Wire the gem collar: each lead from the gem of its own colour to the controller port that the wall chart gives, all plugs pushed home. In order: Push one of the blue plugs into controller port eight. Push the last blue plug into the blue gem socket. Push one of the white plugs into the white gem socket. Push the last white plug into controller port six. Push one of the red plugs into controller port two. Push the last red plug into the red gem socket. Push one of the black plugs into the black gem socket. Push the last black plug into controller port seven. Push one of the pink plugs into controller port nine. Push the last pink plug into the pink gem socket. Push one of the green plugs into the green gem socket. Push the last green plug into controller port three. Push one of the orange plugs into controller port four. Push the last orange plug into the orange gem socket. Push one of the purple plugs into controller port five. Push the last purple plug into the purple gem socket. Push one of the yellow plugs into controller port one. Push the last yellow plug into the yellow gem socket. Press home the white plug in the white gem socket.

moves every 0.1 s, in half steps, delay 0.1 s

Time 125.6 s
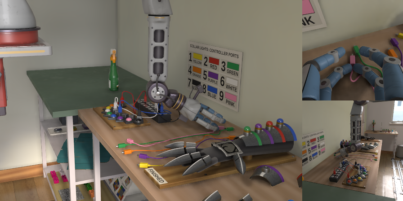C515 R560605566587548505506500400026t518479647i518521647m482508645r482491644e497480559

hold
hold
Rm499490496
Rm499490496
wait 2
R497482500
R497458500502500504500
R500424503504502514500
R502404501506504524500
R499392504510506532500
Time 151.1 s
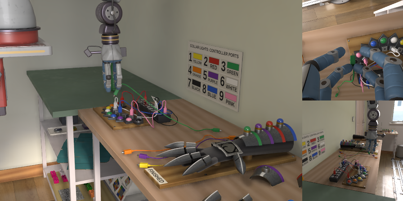C515 R465573570510600500474502596026t518479646i518521646m482508644r482492644e463416577

R477524573515486468500
R480534575515486468500
R482546574515484468500
R489560559513488472500
R496566541511492478500
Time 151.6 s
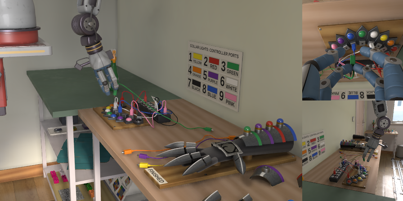C515 R462580588535593513463501593026t518479646i518521646m482508644r482492644e451429597

R503554524508496488500
R504536511505500494500
R503518503
hold
hold
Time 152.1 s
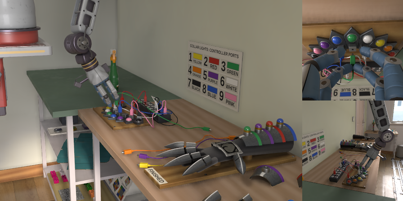C515 R462592594544587520460500592026t518479646i518521646m482508644r482492644e448447607

hold
R500506500500500497500
R502514501498500496500
R500516500
R500512500
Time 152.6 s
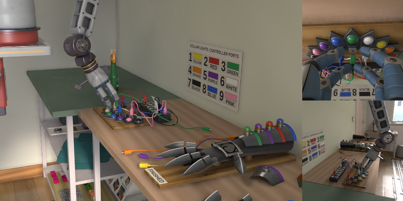C515 R462594594546587519460501592026t518479646i518521646m482508644r482492644e448449608

R500510500
R500510500
R500510500
R500510500
R500514500
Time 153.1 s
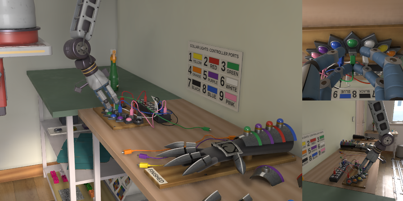C515 R462597594546587519460501591026t518479646i518521646m482508644r482492644e448452609

R500518500
R501520498
R501522498500500500500
R501522498
hold
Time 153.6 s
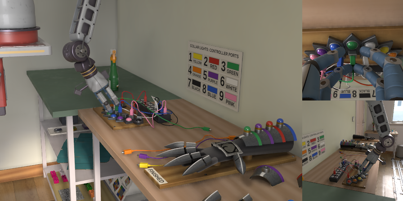C515 R462598594548585521460501591026t518479646i518521646m482509643r482492643e448455610

hold
R501510498t500503500i500497500m500507504r500492504
R501502498t500504500i500495500
R501502498t500504500
R500496500t500502499i500496499m500498500r500503500
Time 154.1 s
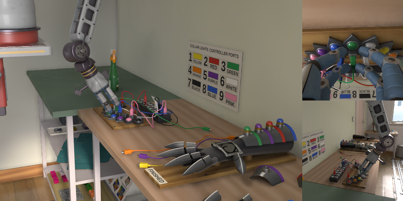C515 R462598594547586520460501591019t518483646i518518646m482515646r482486646e448455609

R493478496t500501500i500499500m500502500r500497500
R488456492502504501500
R492432491511524499500r500496501
R504418493521544497500
R521424494528554495500
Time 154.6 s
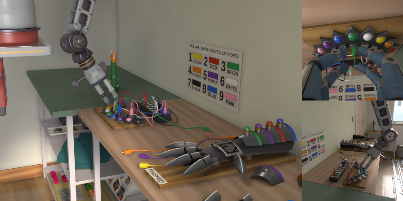C515 R461585592550584519475494597017t518484646i518517646m482516646r482483647e443442608

R536440494529558493500
R548458493529560493500
R552470495532558493500
R556482496533558492500
R555488494533556492500
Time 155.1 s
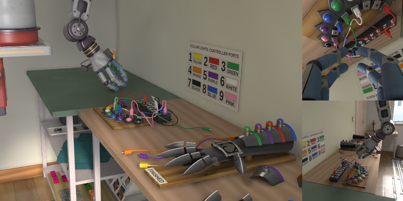C515 R474574590564576511525466591017t518484646i518517646m482516646r482483647e445434603

R555492494533556492500
R556496493532556490500
R555498494533556489500
R555500494536554489500
R555500491537554487500
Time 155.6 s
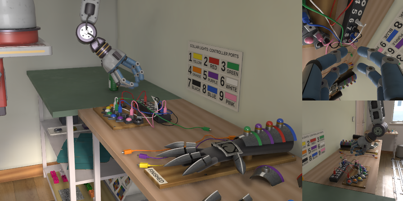C515 R487573588572569500556442559017t518484646i518517646m482516646r482483647e449435601

R555500491536552486500
R555500491537552484500
R553502490537552484500
R552504489538552483500
R552504489538550483500
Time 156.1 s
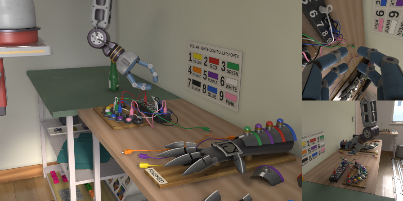C515 R503573585578560484561421499017t518484646i518517646m482516646r482483647e456440599

R553506487540550481500
R551506486538550480500
R551506486539548478500
R550508485539548478500
R550510482539548478500
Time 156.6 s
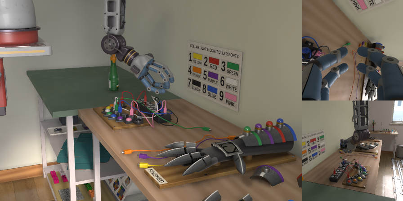C515 R516574581578554469534421448017t518484646i518517646m482516646r482483647e463445596

R548510483538548477500
R548512481538546474500
R548516481538546474500
R547520479539546473500
R545522481538546472500
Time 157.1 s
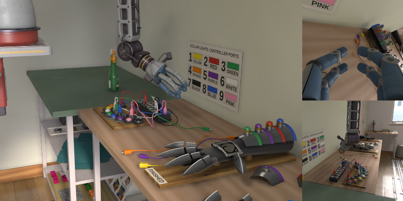C515 R529578575573550454488443419017t518484646i518517646m482516646r482483647e471453592

R544528480538546472500
R544532480538546472500
R542542478536546470500
R540548481534544469500
R533554483532540472500
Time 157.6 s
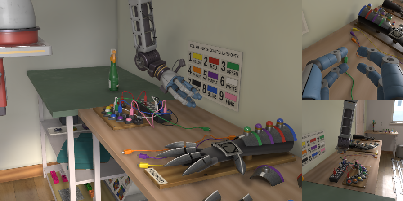C515 R539588569564548441442480421017t518484646i518517646m482516646r482483647e478467588

R526552485526534475500
R519544487517522483500
R513532490509512492500
R507518495
R504508498501502498500
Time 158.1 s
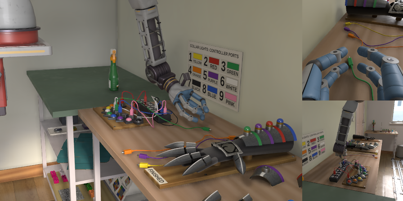C515 R544598566559549435426499432017t518484646i518517646m482516646r482483647e481478586

R502500501
hold
R500500500t500501500i500499500m500499500r500502500
R504508498i500498500m500498500r500503499
R508518494t500507498i500490497m500490497r500511496
R511528493t500501500i500498500m500498500r500501500
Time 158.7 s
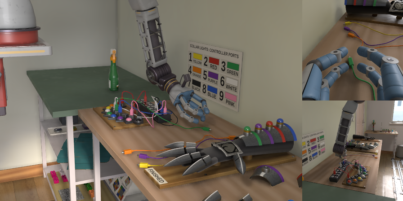C515 R544599566559548435426500432014t518485646i518515646m482515646r482485646e481481585

R511530493500502500500t500504499i500494498m500494498r500506498
R508526497t500498501i500503502m500503502r500496502
R504518498i500503501
hold
Rm500503501
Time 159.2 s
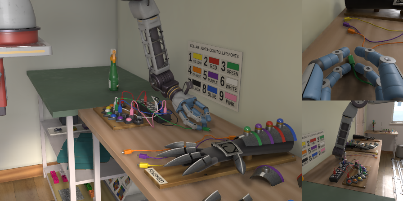C515 R546604565559548435426500433011t518487646i518513646m482511646r482488646e482486584

Rm500504501r500497501
Rr500496501
Rt500492500i500507500m500489496r500511496
Rm500484492r500516492
Rm500485493r500515493
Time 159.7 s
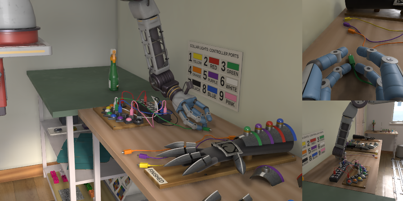C515 R546605565558548435426500433022t518480646i518519646m482509644r482493644e482486584

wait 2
Rm500488495
hold
Rm499489495
Rm499489495r500510495
Rm499489495
Rm499489495
Rm499489495
Rm499490495
R499502502m499490496
R499486502502498501500m499490496
R495462503503498503500m499490496
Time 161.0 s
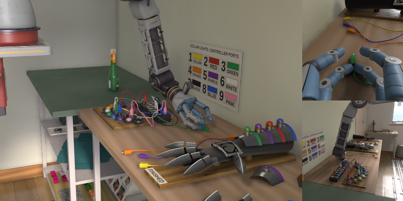C515 R546604565559548435426500433027t518478646i518521646m482509644r482493644e482485584

R489428507506494505500m499490495
R481406510512488510500m498489495
R471396512517484514500m498489495
R462396510520484517500m498489495
R457398510524484518500m498489495
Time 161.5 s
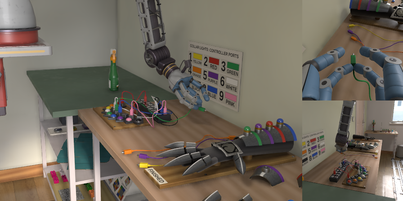C515 R541581568560561448434502425027t518478646i518521646m482509644r482493644e480452582

R454400511527484518500m498489495r501511495
R451404511530484518500
R451408511533486517500
R453414512533488517500
R453420515531488519500
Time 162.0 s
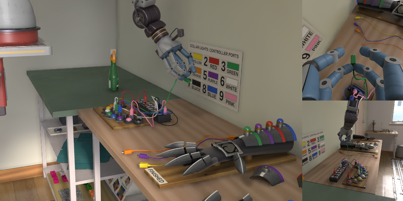C515 R528557572555580476444514419027t518478646i518521646m482509644r482493644e469416569

R452424519530486518500
R449426522530486518500
R448430530530484520500
R447436534530482520500
R447446544527480521500
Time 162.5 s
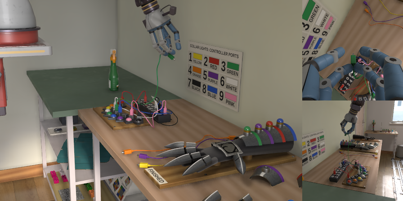C515 R514538580542591506451528417027t518478646i518521646m482509644r482493644e454395554

R447454552523478522500
R451468558519478521500
R455480559515478523500
R458492564510476525500
R457502566508474525500
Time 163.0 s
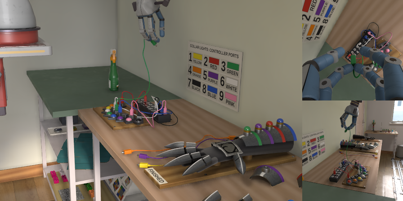C515 R500531595520594527462533414027t518478646i518521646m482509644r482493644e448390551

R459518570506474526500
R463532568502474528500
R471550562498474530500
R476564553495476530500
R483578541492480530500
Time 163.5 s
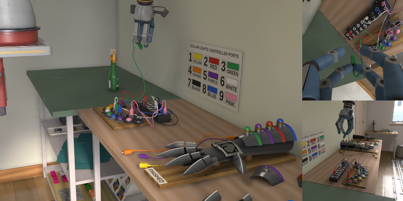C515 R490541612489595529475525406027t518478646i518521646m482509644r482493644e457401563

R488588532490482531500
R498598524487482531500
R507606519487482531500
R521606515486484525500
R535604514487488521500
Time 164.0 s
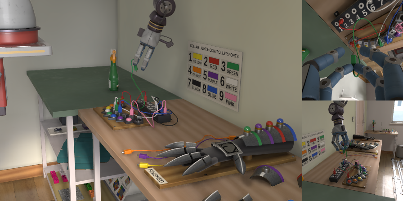C515 R490566618460590514486509401027t518478646i518521646m482509644r482493644e473430577

R554588520491488513500
R572572527495490506500
R561562531494490500500
R532566530494490500500
R506556524496492502500
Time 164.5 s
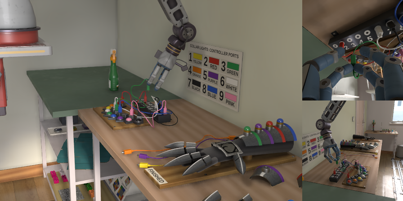C515 R502586624452588503496501400027t518478646i518521646m482509644r482493644e481462583

R495540512499494502500
R495522503
hold
hold
R500506503
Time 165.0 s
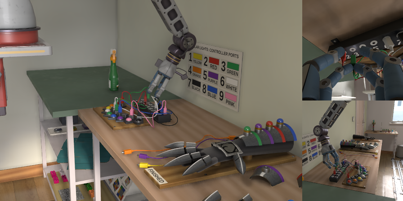C515 R502592625451587501498500400027t518478646i518521646m482509644r482493644e481468584

R497512503
R497514503
R500512500
R500512500
R500510500
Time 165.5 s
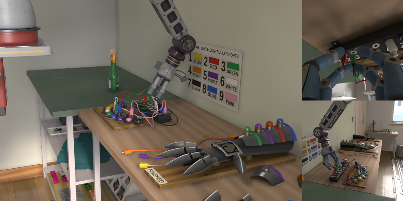C515 R501595626451587501498500400027t518478646i518521646m482509644r482493644e481471585

R500510500
R500512500
R498516499
R497520500
R496520499
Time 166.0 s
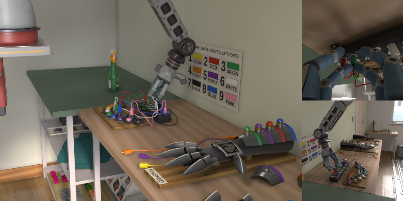C515 R501598626451587501498500400027t518478646i518521646m482510644r482493644e481474585

R496522499500500500500
hold
hold
R497512497t500501500i500499500m500507503r500493503
R498504499t500505500i500495500
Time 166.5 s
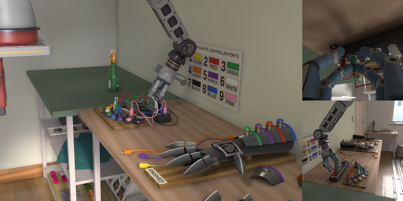C515 R501598626450587501498500400026t518479646i518521646m482510643r482493643e482475585

R498502499
R500496500t500501500i500499500m500501501r500499501
R508480499503500497500t500504498i500493497m500491497r500509497
R520462496502502494500t500501500i500499500m500500501r500496500
R531440482505502485500m500503501r500494501
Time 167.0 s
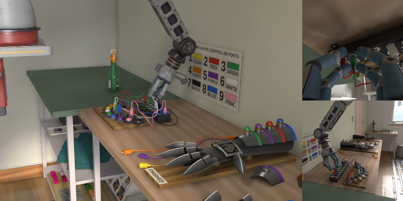C515 R503595625452588502498502400014t518484645i518514645m482511645r482491645e482470584

R540428466506502474500
R548434444507502467500
R553452429506500463500
R552472424506498463500
R547484427504498461500
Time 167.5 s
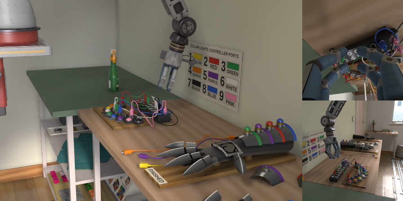C515 R516581611480598508499508400016t518484646i518516646m482516646r482484646e482443574

R543494429504496461500
R540496432504494461500
R542498433504492461500
R540502434503492463500
R540504434503492463500
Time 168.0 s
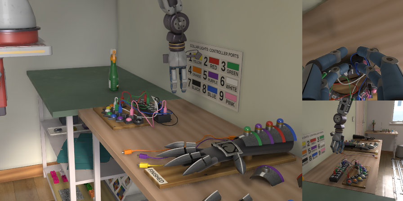C515 R528580592513598512507511401016t518484646i518516646m482516646r482484646e483433565

R539506436504492461500
R537508435504494461500
R537510432504492461500
R541512430503494460500
R541512430503494460500
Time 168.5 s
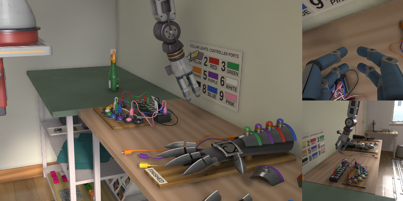C515 R539582575545588516518509402016t518484646i518516646m482516646r482484646e488435556

R541516430504496461500
R543516429504498461500
R541520427503500460500
R544522424503500460500
R544528424504502461500
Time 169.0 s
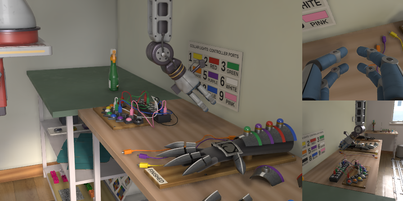C515 R550586556572567519522504403016t518484646i518516646m482516646r482484646e498449542

R545534426504504461500
R541544437501504464500
R536548452502502470500
R525542474501500480500
R518530489502500489500
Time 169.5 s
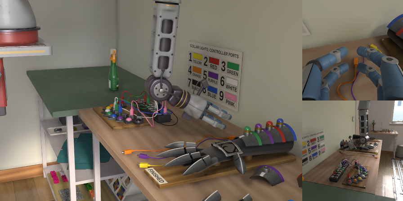C515 R561596542587545519521500402016t518484646i518516646m482516646r482484646e504473530

R508516499
hold
hold
hold
R505508504498504499500t500501500i500499500m500499500r500501500
R509518505498506499500t500502499i500497499m500497499r500502499
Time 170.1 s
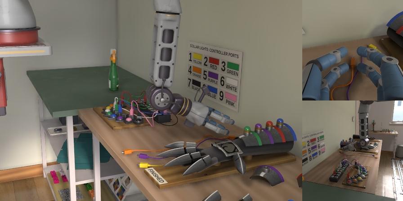C515 R562598541589543519521500402016t518484646i518516646m482516646r482484646e504477530

R513528506500506500500t500507497i500489496m500489496r500511496
R513528503500508500500t500501500i500499500m500499500r500501500
R509524502t500503499i500495498m500495498r500505498
R504516501t500497502i500505502m500504502r500496502
R503508500t500500501i500499500m500499500r500500501
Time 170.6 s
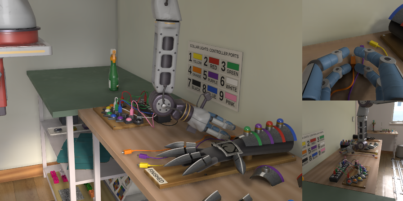C515 R564604542590542514516500401007t518487645i518510645m482511645r482489645e504482533

Rt500505499i500493498m500493498r500507498
Rt500499500i500503501m500504502r500497501
Rt500498501i500505502m500505503
Rm500506503r500494502
Rm500506503
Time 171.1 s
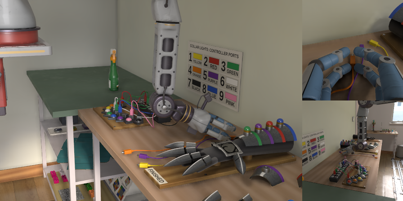C515 R564605542590542514515499401010t518487646i518512646m482511645r482488646e504483533

Rt500492500i500508500m500490496r500500501
Rm500484492r500502500
Ri500506500r500516493
Rm500485491
Rm500485491
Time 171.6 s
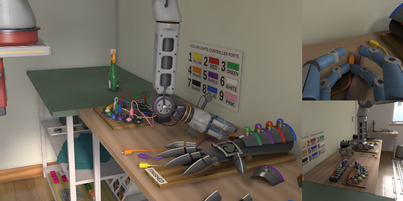C515 R565605542590542514516500401026t518479646i518520646m482502642r482488646e504483533

hold
Rm500486491
hold
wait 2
Rt500503500i500497500m500510505r500498501
Rt500505500i500496500
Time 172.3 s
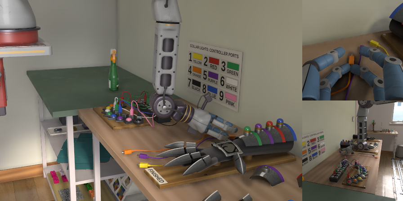C515 R565605542590542514516500401025t518479646i518520646m482503642r482488646e504483533

Rt500501500i500499500m500508505r500499501
Rt500503499i500494499m500498501r500506499
Rt500502500i500498500m500511502r500495500
Rm500513502r500494500
R497500500m500515503r500492501
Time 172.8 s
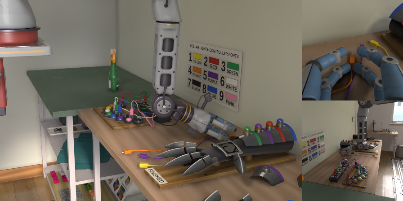C515 R565605543590542514516500401016t518484646i518516646m482510645r482486646e504483533

R493490499m500513503
R490480497m500510502r500498501
R489474498m500503500r500501500
R489476498m500496499
R493482499m500494499r500502500
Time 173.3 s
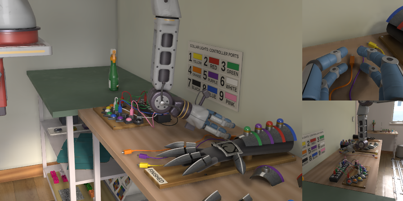C515 R562600542590542514516499401016t518484646i518516646m482521647r482482647e504478533

R496488499
hold
hold
hold
R506508502502502501500t500502500i500498500m500497500r500502500
R512516505502506501500t500504499i500495499m500495499r500506498
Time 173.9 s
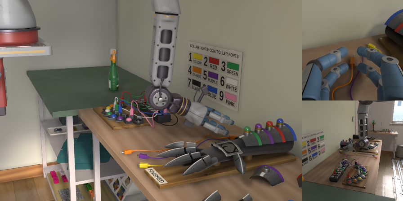C515 R562599542590542514515500401016t518484646i518516646m482517646r482484647e504477533

R516524506500508500500t500501500i500499500m500499500r500502500
R516526506498508499500t500502499i500497499m500497499r500504499
R512524505t500499501i500501501m500500501r500499501
R506516502
hold
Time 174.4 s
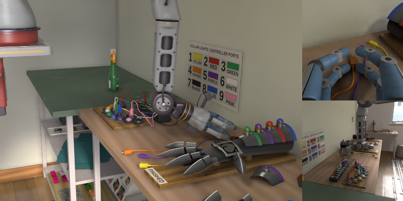C515 R565604543590542509510500401011t518486646i518513646m482513646r482487646e503483537

Rm500501500
Rr500499500
hold
Rt500493500i500507500m500489497r500509498
Rm500484493r500516493
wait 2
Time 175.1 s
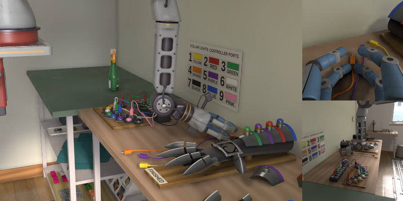C515 R565605543590542509510500401024t518479647i518520647m482507645r482491645e503483536

Rm500490495r500511495
hold
hold
Rr499510495
Rr499510495
Rr499510495
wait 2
R499482502502500501500
R499458502502500504500
R499424504501502511500
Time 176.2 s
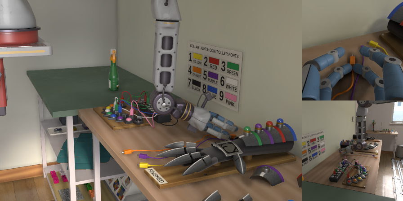C515 R565601543590543510510500401027t518479647i518521647m482507644r482491645e503479536

R498402509500502518500
R496388517502502523500
R495388522505502525500
R490388531506502526500
R486392538505502528500
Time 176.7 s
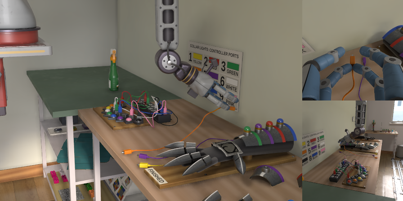C515 R564574548580560510508505400027t518479647i518521647m482507644r482491645e497443539

R480404557504500529500
R474418570504496532500
R467440585504494535500
R462460591506494536500
R458482595502494538500
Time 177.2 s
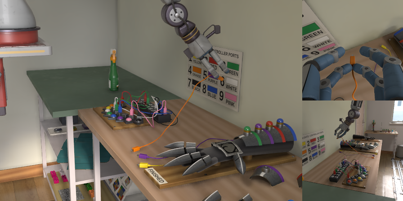C515 R556556567559579515508512401027t518479647i518521647m482507644r482491645e482419546

R455496593500494540500
R453506589500492540500
R450512581497494540500
R445518577496494539500
R442522574493494539500
